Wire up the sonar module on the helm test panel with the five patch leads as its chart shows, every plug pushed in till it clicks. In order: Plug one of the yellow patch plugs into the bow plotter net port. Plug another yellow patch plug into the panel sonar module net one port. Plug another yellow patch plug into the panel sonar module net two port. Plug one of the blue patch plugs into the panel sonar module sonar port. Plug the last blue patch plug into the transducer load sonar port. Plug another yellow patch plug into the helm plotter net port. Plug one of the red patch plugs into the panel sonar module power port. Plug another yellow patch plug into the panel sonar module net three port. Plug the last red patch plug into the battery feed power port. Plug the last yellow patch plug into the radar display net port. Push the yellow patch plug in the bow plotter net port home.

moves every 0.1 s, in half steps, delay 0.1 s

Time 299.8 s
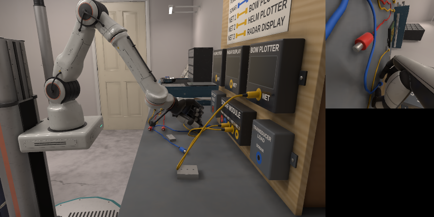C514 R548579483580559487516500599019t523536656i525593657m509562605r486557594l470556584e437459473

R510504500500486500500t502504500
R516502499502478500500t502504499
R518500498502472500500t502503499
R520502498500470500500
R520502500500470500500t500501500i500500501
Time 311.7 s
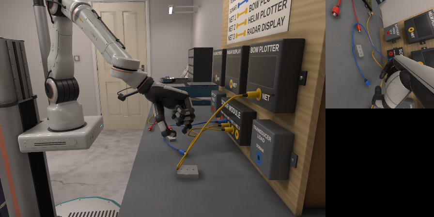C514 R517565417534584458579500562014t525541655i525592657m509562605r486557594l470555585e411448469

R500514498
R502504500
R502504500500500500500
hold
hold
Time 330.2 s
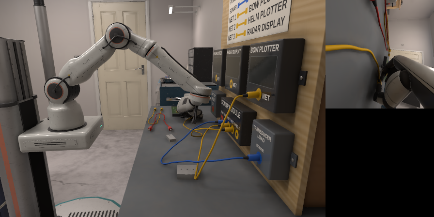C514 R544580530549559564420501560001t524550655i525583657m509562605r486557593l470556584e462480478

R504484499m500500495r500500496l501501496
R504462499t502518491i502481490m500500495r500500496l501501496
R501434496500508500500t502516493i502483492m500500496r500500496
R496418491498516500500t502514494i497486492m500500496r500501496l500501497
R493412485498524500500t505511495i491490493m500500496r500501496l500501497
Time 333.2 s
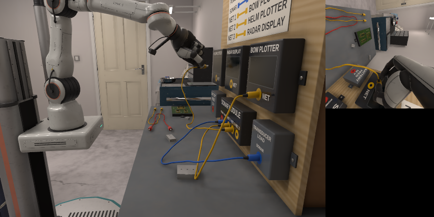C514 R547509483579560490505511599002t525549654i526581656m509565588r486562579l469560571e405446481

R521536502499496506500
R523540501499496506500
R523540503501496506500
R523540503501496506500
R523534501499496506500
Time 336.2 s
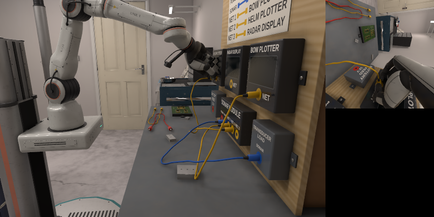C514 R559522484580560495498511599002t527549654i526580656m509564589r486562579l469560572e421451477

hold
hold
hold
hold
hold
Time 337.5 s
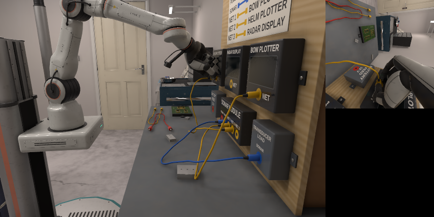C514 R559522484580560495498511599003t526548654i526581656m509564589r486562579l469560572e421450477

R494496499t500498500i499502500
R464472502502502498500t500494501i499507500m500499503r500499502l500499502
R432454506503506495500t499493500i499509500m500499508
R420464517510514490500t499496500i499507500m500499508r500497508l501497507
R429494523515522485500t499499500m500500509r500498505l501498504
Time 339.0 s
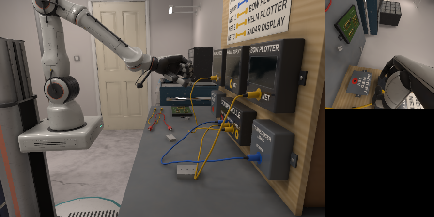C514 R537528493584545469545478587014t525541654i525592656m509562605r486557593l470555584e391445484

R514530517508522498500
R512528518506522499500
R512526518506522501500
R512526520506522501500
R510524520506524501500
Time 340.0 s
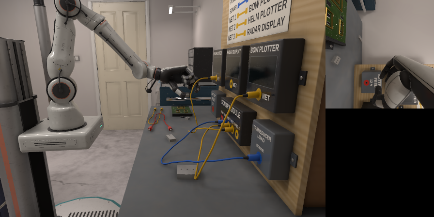C514 R539543501560554441579470553014t525541654i525592656m509562605r486557593l470555584e409447491

R508526527504536509500
R508524527502538510500
R506526529502540510500
R505528532502542512500
R504528530503540514500
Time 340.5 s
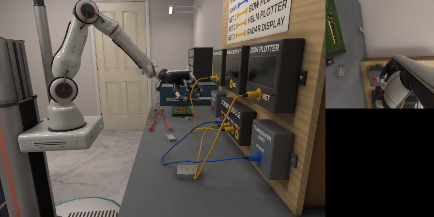C514 R538550507531561427595476521014t525541654i525592656m509562605r486557593l470555584e422453502

R506528527503540514500
R505530525503538514500
R506534527503538516500
R506540527505540515500
R505546525505538515500
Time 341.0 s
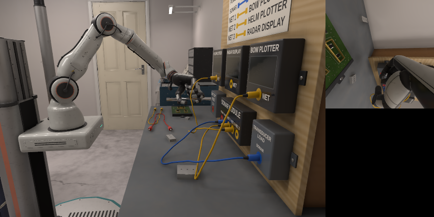C514 R536558515494565424598490484014t525541654i525592656m509562605r486557593l470555584e438465515

R504546518502528512500
R504542511502518508500
R505528505501510504500
R504516501
hold
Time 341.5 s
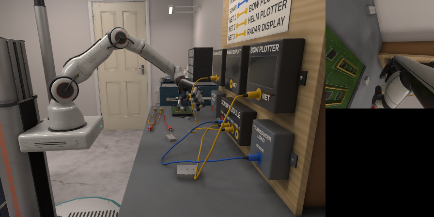C514 R534569520471565430592500462014t525541654i525592656m509562605r486557593l470555584e449479523

hold
hold
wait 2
R502526502t499497500i499503500
R502548502
R502550500i500502500
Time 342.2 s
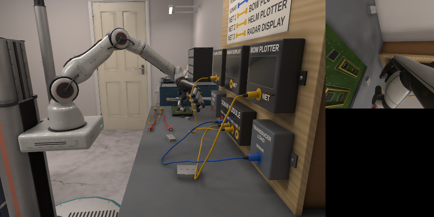C514 R534571520471566430592500462015t524541654i524592656m509562605r486557593l470555584e450479523

R504536499t500499500
R502524500
R502518502
R504510501
hold
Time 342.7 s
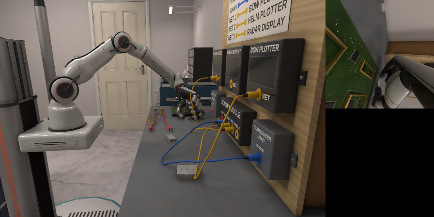C514 R534580520471565430592500462019t524538654i524595656m509562605r486557593l470555584e452483525

hold
hold
R504506499t500506500i500495500
hold
R504506499i500495500
Ri501495500
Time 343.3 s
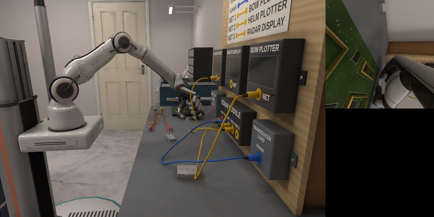C514 R534580520471566430592500462012t524543654i524591657m509562605r486557593l470555584e452483525

R502506500i501495500
Rt501501500i501495500
Rt501503500i501495500
Ri500494500
R504504501500494502500t500504500
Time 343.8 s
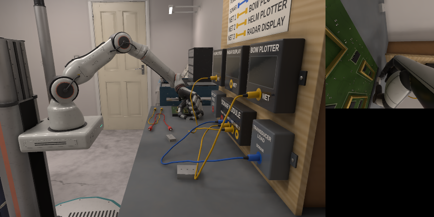C514 R534580520472566430592499462007t524546654i525586657m509562605r486557593l470555584e452483525

R507502503500484502500t500499500i500498499
R509500502500472500500t501503498i501497497m500500498r500500498l500500499
R511498502500464500500t501506497i501494496m500500495r500500496l501500496
R513498501500462500500t501507497i501494497r500500496
R513500501502462500500t500507498i501494498m500500495r500500496l501501496
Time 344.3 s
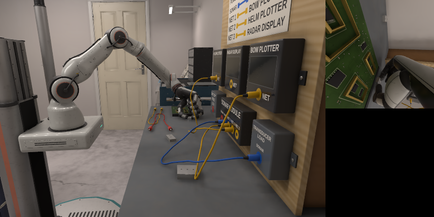C514 R537579521487565425599500483004t525547654i526583655m509562601r486557590l470555582e448477523

R513502501502462500500m500500496r500500496l501501496
R513502501502462500500t501508497i501494498m500500496r500501496
R512502499502464500500i501493498m500500496r500501496l500501497
R512502499502464500500m500500496r500501496l500501497
R512504499502462500500m500500496r499501496l500501497
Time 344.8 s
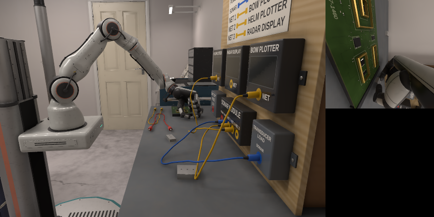C514 R541579521513565425598500517004t524547654i526582656m509562595r486558584l470557576e441468517

R511504502502464500500m500501496r499501497l500501497
R510504500502464500500
R512502499502466502500m500502498r500502498l500501499
R512504499502466502500
R512504499504466499500
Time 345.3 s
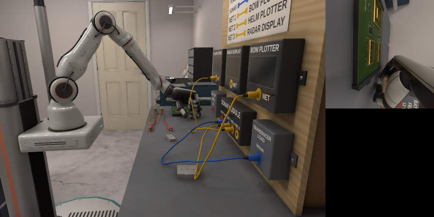C514 R545579522537565433587501549004t524547655i526582657m509564590r486560580l469559573e437462511

R510504498504466499500
R512502498502468500500
R512504498502468502500
R512504499502470502500
R512504498502470500500
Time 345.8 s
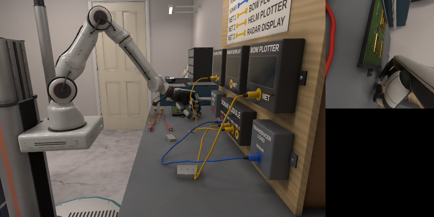C514 R548579524555565448569500573005t524547654i526582657m509564589r486560580l469559573e434459503

R512504498502470500500
R510504498502472502500
R510504498502472502500
R508504498502472502500
R505504497502472502500
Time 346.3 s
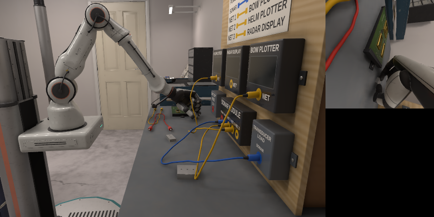C514 R550579525567565464547500588005t524547654i526582657m509564589r486560580l469559573e435457498

R505506495502474500500
R503508495502474500500
R503510497502472502500
R503512497502474502500
R503512497500478502500
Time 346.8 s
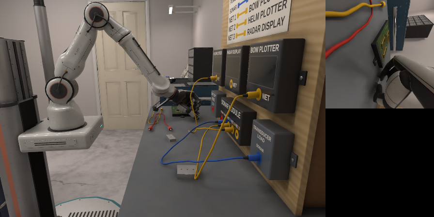C514 R550579525574565482524500597005t523547654i526583657m509564589r486560580l469559573e436458492

R506512499500484502500
R506512499502490502500
R506510499502496502500
hold
R504510499
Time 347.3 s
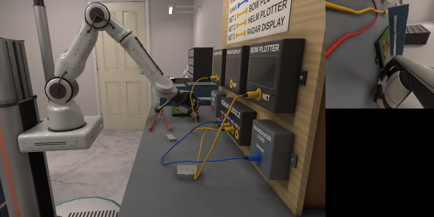C514 R550579526575565489514500599005t522547653i525583657m509564589r486560580l469559573e438459490

Rt504506498i501495497r500501499
Rt501502499i500498499
R504508499t500499500i500501500r500499500
Rt500499500r500499500
Rt500498500i500502500
Rt500498500i499503500
Rt501494501i499507501m500499502r500500501l500499501
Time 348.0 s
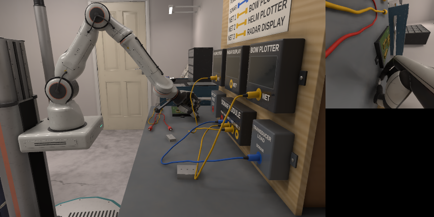C514 R550580526575565490514500599008t522545653i525584656m509564589r486560580l469559573e438459490

R504500499t502493501i499510501m500499507r500498506l500500504
R504490499t502496501i499510501m500499508r500499505l500498504
R502456498500504500500t501501500m500500509r500498509l501498508
R498422492502508498500i500499500m500499508
R486412484503516495500m500499507r500499506l500501504
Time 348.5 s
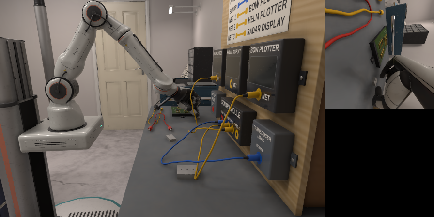C514 R550573525575565488516500599017t524540654i524595657m509563600r486557588l469556580e435457490

R478426474503526493500l500500502
R473444471504530491500r499500503l501500502
R471460471505528493500l501499501
R473472471505528495500r500500501l501499501
R475482470505526497500l500499501
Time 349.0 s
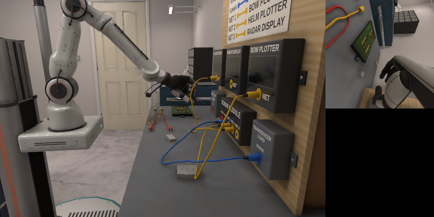C514 R543555518575561474537493592014t524542654i524592657m509562605r486557594l470556584e416449488

R475490470506526499500
R477496470504526499500
R477500468504526501500
R479502468505526503500
R479502468505526503500
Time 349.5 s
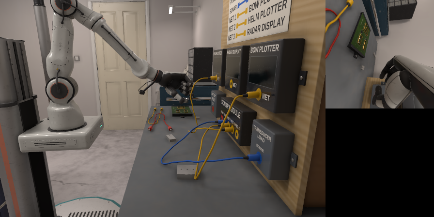C514 R535552509567563461558487580014t524542654i524592657m509562605r486557594l469555584e406446487

R479504468503526505500
R479504468503526505500
R479504468504526507500
R477504468506524507500
R477504470506524509500
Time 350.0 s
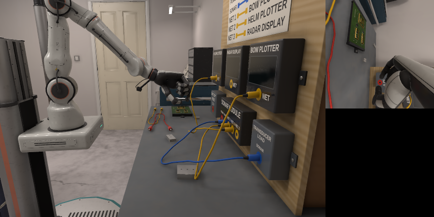C514 R528552500553568450576487564014t524542654i524592657m509562605r486557594l469555584e399445486

R479504468504526509500
R479504468504526511500
R476508466505526513500
R476510464505528513500
R476518464506530517500
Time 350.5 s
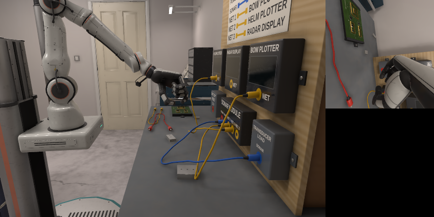C514 R519553491534576445590492543014t524542654i524592657m509562605r486557594l469555584e395445485

R476528464507530521500
R474542465505528523500
R473550469505528523500
R481550476506522517500
R488544484504514511500
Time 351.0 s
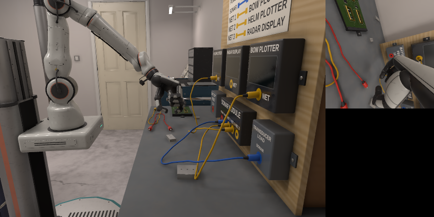C514 R510563482504583445598507519014t524542654i524592657m509562605r486557594l469555584e399445486

R496530491502506508500
R501516496
R502508500
hold
hold
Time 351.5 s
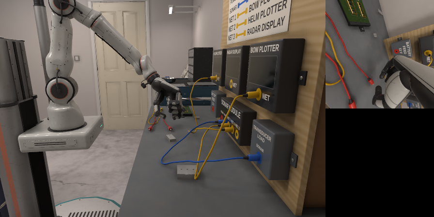C514 R508568480498584446598512515014t524542654i524592657m509562605r486557594l469555584e404446487

hold
hold
R504514499487500495500
R504524499473498489500
R507528503468494486500
R507526503468494484500
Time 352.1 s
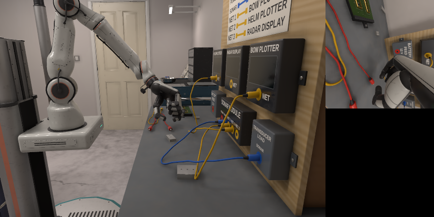C514 R509571480503577436599508514014t524542654i524592657m509562605r486557594l469555584e407447489

R507528503468494484500
R507530503468494486500
R506532501479496490500
R504532501
R502528500
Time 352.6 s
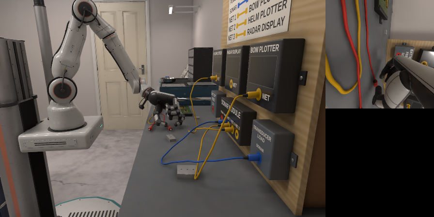C514 R510577480515559420598499517014t524542654i524592657m509562605r486557594l469555584e421451497

R502520500
R502512500
hold
Rt501500501
hold
Rt500502501i500497500
Rt501504500i501495500
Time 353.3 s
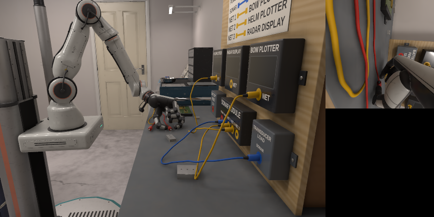C514 R510580480515559420598499518014t524542654i524592657m509562605r486557594l469555584e424453499

Ri501494500
Rt501503500i501494500
R502504498t500502500i500494500
Rt500502500i500494499
Rt500503500i501494500
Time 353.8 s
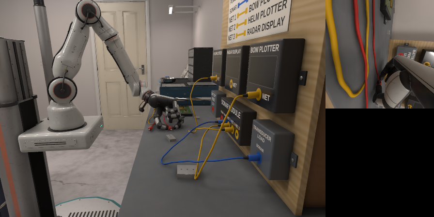C514 R510580480515559420598499518006t524546655i525585657m509562605r486557594l469555584e424453499

Rt500504500i501494500
Rt500499500i500498500
Rt501506497i501493496m500500498r500501498l501500499
Rt502514493i503487492m500500495r500500496l501501496
Rt503520490i504482488r500500496
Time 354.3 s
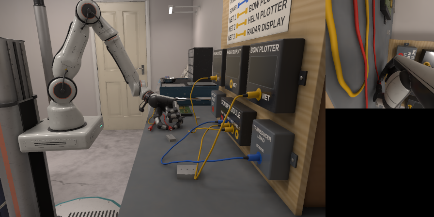C514 R510580480515559420598499518002t524548654i526580657m509562604r486557593l470556584e424453499

R502504500i503483490m500500495r500500496l501501496
R502496500500498502500t502519491i503481489m500500496r500500496l501501497
R504484499498496502500m500500496r500500496l501501497
R509470494497486503500t502517492i503483490m500500496r500501496l500501497
R516466490493478504500t502516493i500484491m500500496r499501496l500501497
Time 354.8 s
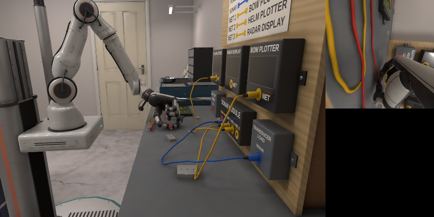C514 R510577480516558420598501520000t524550654i529580657m509562596r486557586l470557578e422452498

R524472481491474504500t503513495i502486493m500500496r499501496l500501497
R531482475491472504500t502515493i503484491m500500496r499501496l500501497
R535488470493472504500t503517492i504483490m500501497l500501497
R534490468493472504500t503519491i504481489m500502498r500502498
R534492466491472504500r500502499
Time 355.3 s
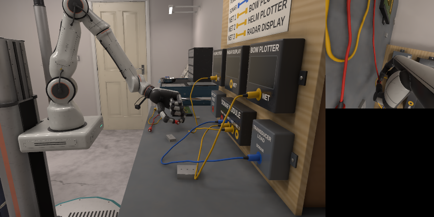C514 R518570474534552422590507544000t524550654i531580657m509563590r486558580l469559573e415449491

R534494466492472502500i499481488m500501499r500502499
R531494465494472501500
R529496461495472503500
R524496460495474505500
R520498461495476505500
